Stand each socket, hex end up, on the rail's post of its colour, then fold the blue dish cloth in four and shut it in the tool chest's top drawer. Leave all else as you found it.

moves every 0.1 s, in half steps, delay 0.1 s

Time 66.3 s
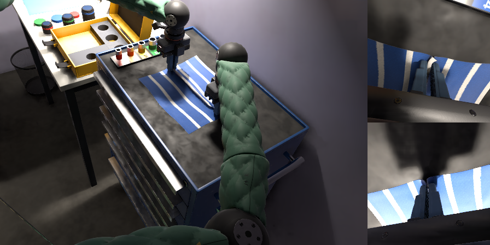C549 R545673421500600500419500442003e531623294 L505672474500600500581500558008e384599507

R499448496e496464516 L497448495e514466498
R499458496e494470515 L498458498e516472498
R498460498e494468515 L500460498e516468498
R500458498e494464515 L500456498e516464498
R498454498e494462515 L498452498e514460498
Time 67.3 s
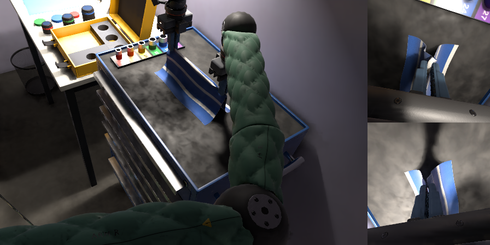C549 R544651421500600500419500442003e531601294 L505651474500600500581500558008e383577507

hold
hold
hold
hold
R501468496 L500468498
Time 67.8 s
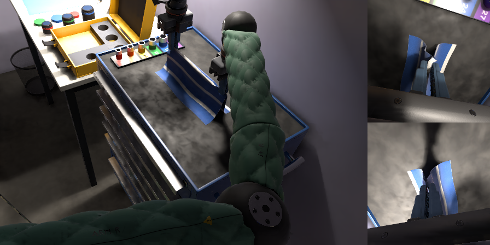C549 R545651421500600500419500442003e531600294 L505651474500600500581500558008e384576507

R504440499 L504440501
R504416499502500498500 L502416500502500498500
R497418494503500496500 L493418495503500496500
R476462481507500491500 L474462480507500491500
R456522466510500485500 L456520468510500487500
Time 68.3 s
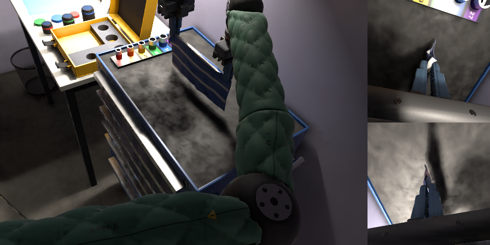C549 R545636421502600501419502442003e532593294 L505636473502600501581498558008e382573507

R447560458510500483500 L445556460512500486500
R445564458512500486500 L445562458512500486500e465524505
R447564460512500486500 L447562460512500486500e467518503
R447566458512500486500 L447564460510500483500
R445566458510500485500 L445564460510500483500
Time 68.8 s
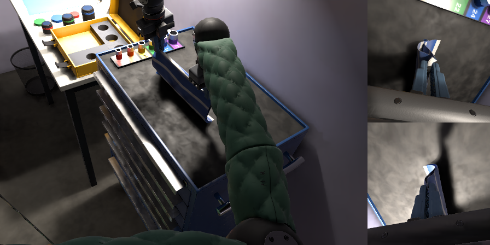C549 R532650412516598511420519443003e534599280 L492650464515598511580481557008e370577508

R447560458510500485500 L445560460510500485500
R447562458510500485500 L445562460512500486500
R449560461510500485500 L447560460512500486500
R451554461510500485500 L449554463510500487500
R455544463510500487500 L452544465508500487500
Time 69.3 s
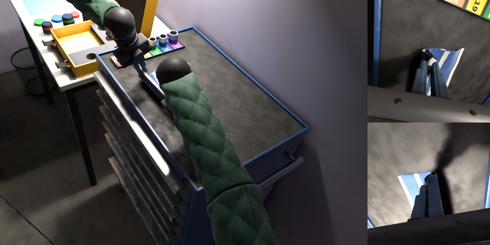C549 R518666402528594520424535445003e533610269 L479666455529594521576465554008e360584509

R462530470508500489500 L462530470508500489500
R469520475507502491500 L467520475507500491500e496508499
R482508485 L482508485
hold
hold
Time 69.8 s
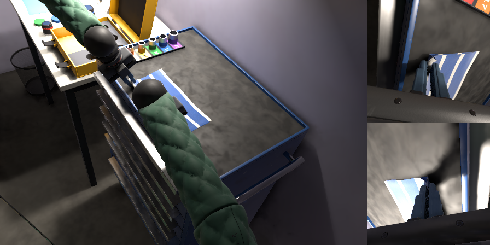C549 R511672397535590525426544448003e532616264 L471672449536590525573456552008e356587509

hold
hold
R499496496500500500519 L496496497502500500514
hold
R499496496 L498496498500500500500
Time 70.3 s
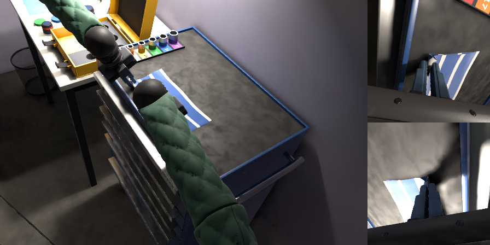C549 R511673397535590525426543448003e532616264 L471673449536590525573456552009e356587509

hold
R496494497 L497492495
R487478490 L486474488
R475456478500500498534 L477454479502504500522
R464440455 L487450474501518506500
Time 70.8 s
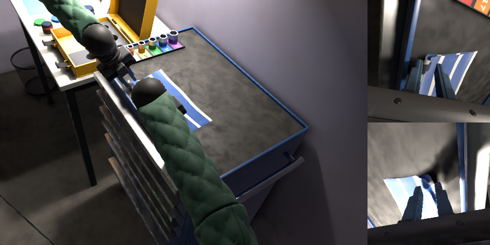C549 R509670396535590525426543448032e533615263 L470670449536590525573457552032e354587509

R459434434 L508460475502536512500
R463438418 L527476482504550517500
R465446416 L538486485504556517500
R472456425 L542492486501558518500e552484501
R479468445 L542492488503558519500
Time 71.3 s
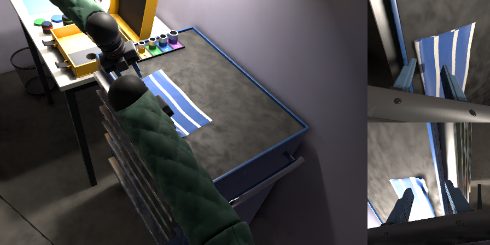C549 R500656379536590526427544448056e534608252 L474663444532593515591465520044e357584509

R488482470 L542492488503558519500
R493494489 L538494489503558519500
L540490489501558518500e567480495
L540490489503558519500
L540488489503558519500
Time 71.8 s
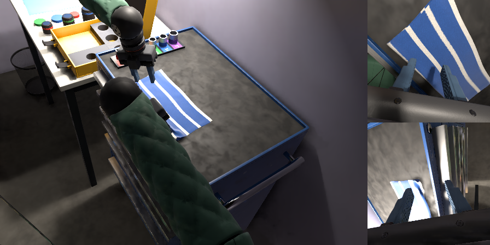C549 R498653374536590525427544448056e534606247 L485662442521598503594481471044e370580509

L538492489503556519500
L538492487503558519500
L536496485503556519500
L539502479502550516500e585490482
L540510473502540512500e590492476
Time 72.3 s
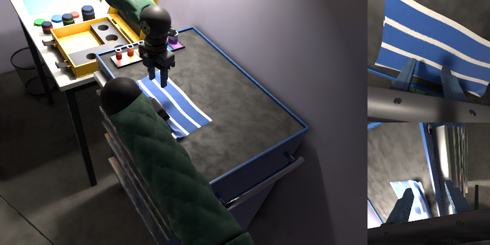C549 R498653373536590525427544448056e534606247 L495661439505600500570497428044e387576506

L539518465501526506500
L534522462
L520514474
hold
hold
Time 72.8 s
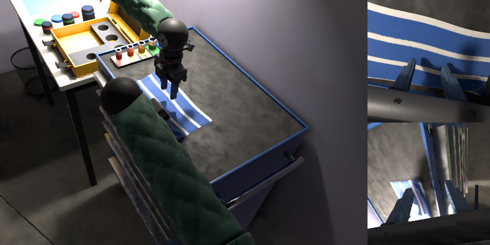C549 R498653374536590525427544448056e534606248 L503665432500600500558500418044e403576502

L496496497
hold
R499500496500500502500
R494502497501498504500
R488506500503498506500e498504498
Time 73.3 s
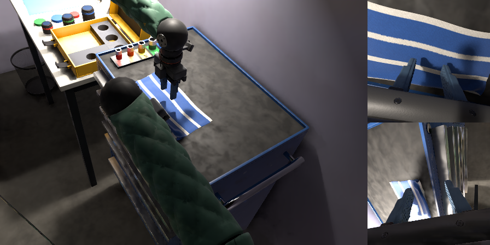C549 R498653373535590525426543448056e534606247 L503665432501600500558499418044e403576502

R481510503503498508500e500502500
R475514505505498511500e500500498
R467520507506496515500e499506496
R463524507508496517500e497510495
R456528508507496521500e499508496
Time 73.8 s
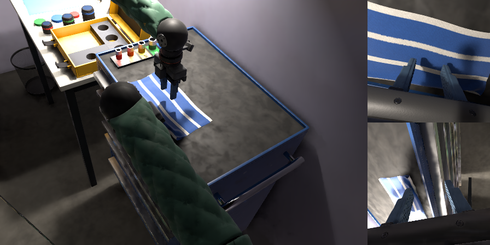C549 R492657375526592529424538448056e534606247 L503665432501600500558499418044e403576502

R451528507509496525500e499506494
R444526508510496530500e499502494
R438528508512496532500e497506492
R434526509511498534500e499506492
R428526508513500538500e497510492
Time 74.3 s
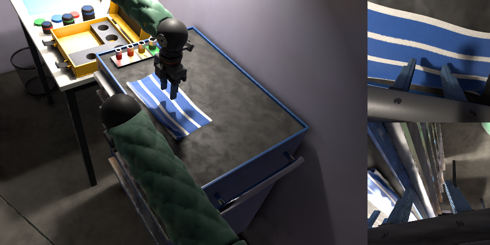C549 R479665378502593538418523448056e533607246 L503665432501600500558499418044e403576502

R426522508513502540500e497510494
R423518505514504544500e497506490
R424512506514506546500e497506490
R426506506513508548500e497506490
R426500506513510550500e497508490
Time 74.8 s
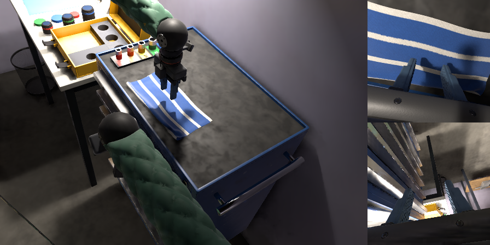C549 R460670381471582548412497452056e533608244 L503665432501600500558499418044e403576502

R432496507513514552500e497508492
R440490508513518554500e497506492
R448486509512520556500e497506490
R456480508513522554500e497506490
R464480509512526556500e497510490
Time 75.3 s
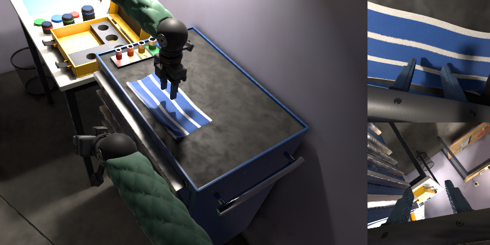C549 R445669384446557563416461463056e532610242 L503665432501600500558499418044e403576502

R472476510512528556500e493522489
R484476514511532554500e495520493
R496480514511534550500e498510502
R510484514511536548500e498510502
R525488512508540546500e498510500
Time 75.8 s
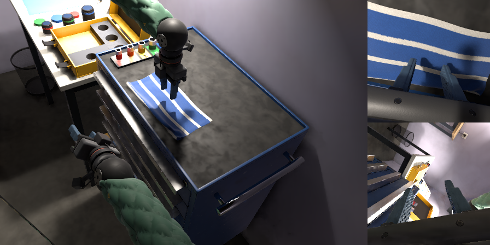C549 R443665387447523582434428477056e532612239 L503665432501600500558499418044e403576502

R533494507508540546500e492532485
R544500500508540544500e491528489
R553506495509542540500e493522493
R560512490507544537500e495518495
R561518484505542533500e494516499
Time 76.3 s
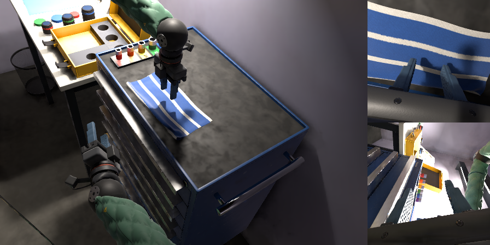C549 R455665388475502597460409491056e531614239 L503665432501600500558499418044e403576502

R566522479506544531500e496514499
R566526473506544527500e496514499
R565530467505542525500e496512499
R564532462503540523500e498506500
R562532458503540519500e498508500
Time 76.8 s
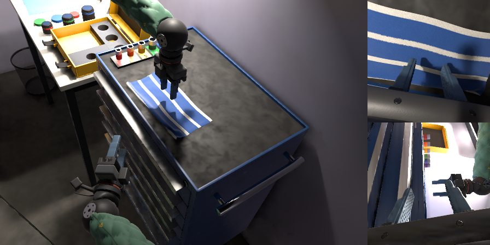C549 R472672382513495599482402498056e530617238 L503665432501600500558499418044e403576502

R557532455502538516500e498508502
R553532453502536514500e498508502
R547530452500534512500e500504502
R541526453501530508500e498506502
R537524455501528506500e500504502
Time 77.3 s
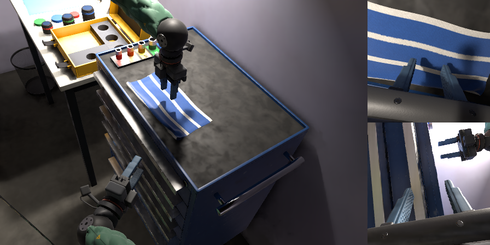C549 R486681370543498590495400500056e530618237 L503665432501600500558499418044e403576502

R532520458501524506500e498504502
R526518461499522506500e500502502
R521514465499520504500e500502502
R516512470500516502500e500502502
R513508478500512502500e500502502
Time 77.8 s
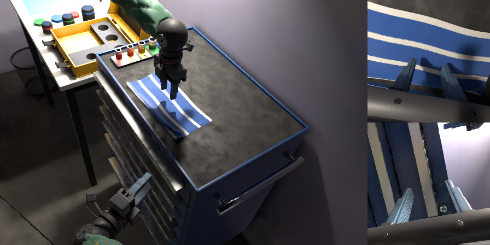C549 R493686361560500580499400500056e529619236 L503665432501600500558499418044e403576502

R508504483500508500500e500500502
Re500500502
R501498494500502500500
hold
hold
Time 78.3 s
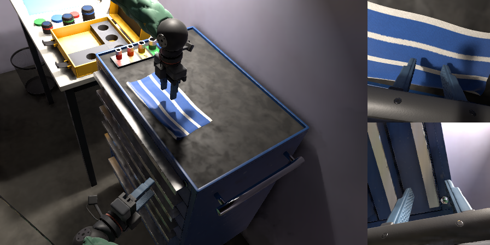C549 R495687358564500577500400501056e529620236 L503665432501600500558499418044e403576502

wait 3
R498498500
hold
hold
R500498500 L498500498
R514498518e494516487 L499514496
R529498536e484536471 L501530496502502500500
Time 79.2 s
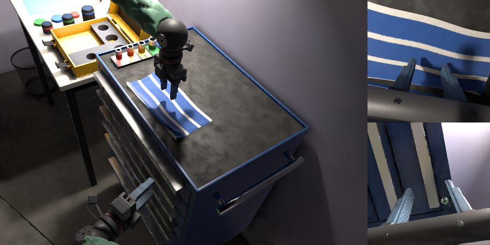C549 R495687358564500577500400501056e529620236 L503666432501600500558499418044e403576502

R538500546e477550464 L501538496
R540498546e478548473 L500536498
R535498539e487530492 L498530498
R526498532502500500460e500508512 L498522498500500500489
R515498520502500500460e504500517 L498512498
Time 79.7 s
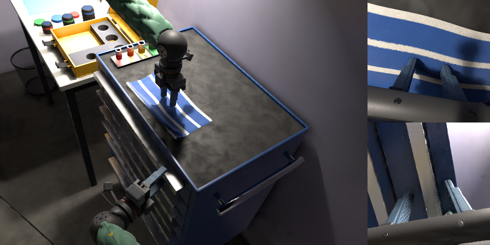C549 R504688369564500577500400500056e525630231 L503675432500600500557500418044e405579501

R505498509500500500460 L500504500500500500478
R500498500500500500475
L500502500500500500490
hold
L500502500500500500494
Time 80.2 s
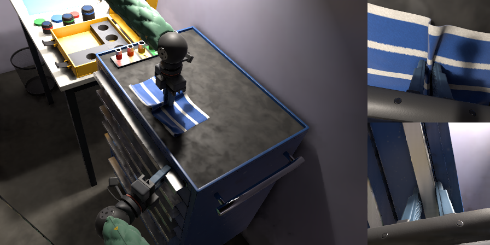C549 R506688372564500577500400500024e525630232 L504676432500600500557500418013e405580501

L500502500500500500494
L500502500
hold
hold
L498502498502500500495
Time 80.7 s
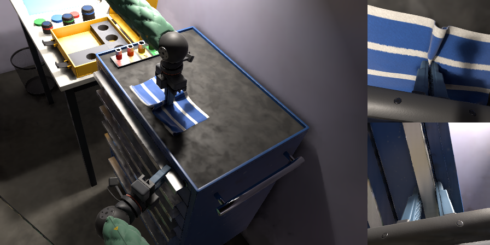C549 R506688372564500577500400500024e525630233 L504676432500600500557500418004e405580501

hold
L498502498500500500500
R497498495 L498496498
R487498490 L498474498
R473498480 L496446497
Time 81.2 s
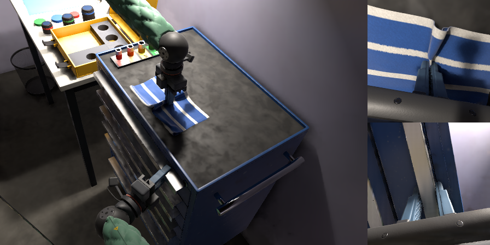C549 R506688372564500577500400500024e525630232 L504676432500600500557500418003e405580501

R452498467e494510487 L497412495
R436498455e490514484 L495390493
R426498449e488518482 L495378493
R432498454e488520482 L493382493
R439498457e488520482 L497386494
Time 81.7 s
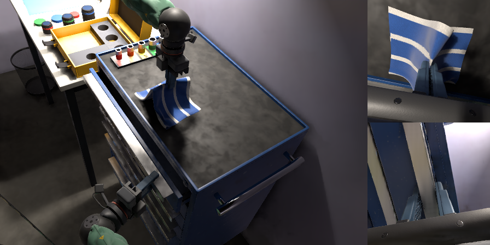C549 R495688365564500577500400500024e523633229 L504655432501600500557500418003e401572502

R439498459e477534464 L495388491
R441498459e465546451 L480404471
R437498457 L461420444
R434498454 L444450422500502500500e509476493
R434498454 L436478410e518482490
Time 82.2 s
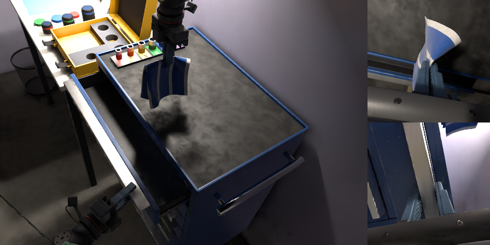C549 R480688355564500577500400500024e516643220 L500630427501600500557500418003e398562502

R435498457e463538459 L430498405500502502500
R439498459e457540449 L433504404500502502500
R439498459e463534461 L435506404
R443498462e477522477 L433506404500502500500
R456498470e484514482 L432506408
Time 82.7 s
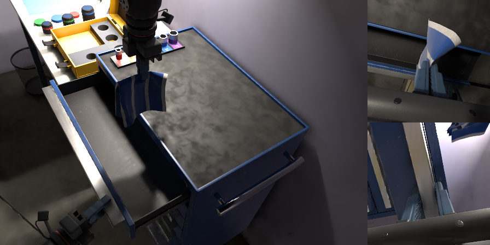C549 R465687345564500577500400500024e507652212 L483628404500600501556500417003e402558499

R469498479e479514475 L434504408
R484498488e485508478 L446504424498502502500
L461502444
R496498497 L478502471
L491500489500500500500
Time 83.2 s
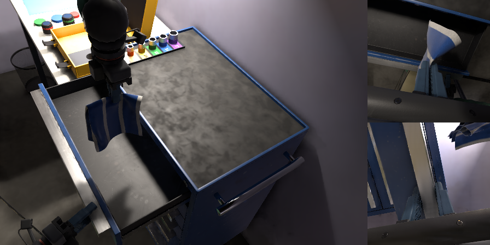C549 R458687341564500577500400500024e502657208 L468630384500600500554500416003e412555495

hold
hold
hold
hold
hold
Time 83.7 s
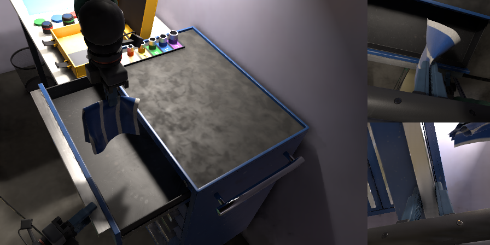C549 R458687341564500577500400500024e502657208 L467630383500600500554500416003e414555494

hold
hold
hold
hold
hold
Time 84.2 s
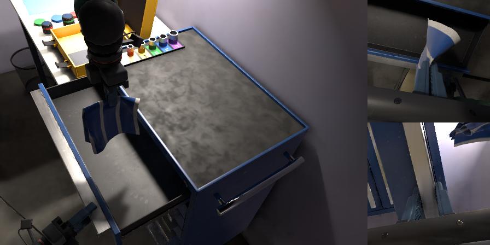C549 R458687341564500577500400500024e502657208 L467630383500600500554500416003e414555494

hold
hold
L496524501
L495554505
L493586507
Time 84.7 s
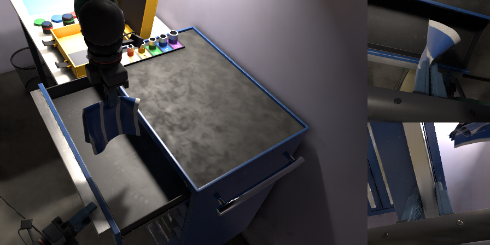C549 R458687341564500577500400500024e502657208 L467631383500600500554500416003e414556495

L493600509e509560505
L488608510e507562505
L488606512e501564508
L481596524495500495500e467564520
L473582535489500492500e429562532
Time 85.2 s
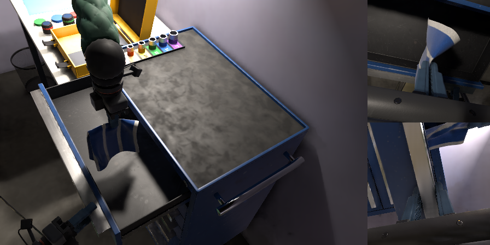C549 R458687341564500577500400500024e502656208 L466657386500600500554500416003e415571496

L465564548484500488500e391550539
L460558553482500487500
L460554555482500487500
L460554557482500487500
L462552555482500487500
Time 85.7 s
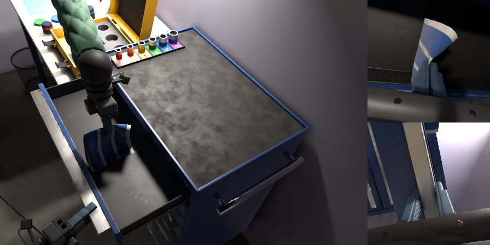C549 R458687341564500577500400500024e502657207 L458675398508599487554484417003e388584506

R498498498500500500500 L462554555482500487500
L460554553484500488500
L462552553484500488500e389512499
L462548555484500488500e398502494
L463544551484500488500
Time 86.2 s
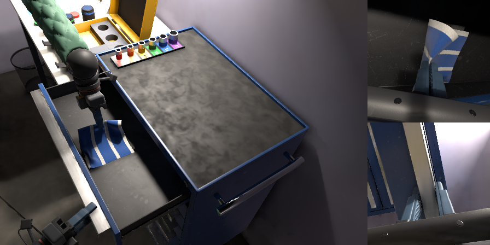C549 R458687341564500577500400500024e502656207 L448690413519594471551465421003e353590509

L467532548485498490500
L470522540485498492500
L475512537487500492500
L477508531491500493500
L485504518495500495500
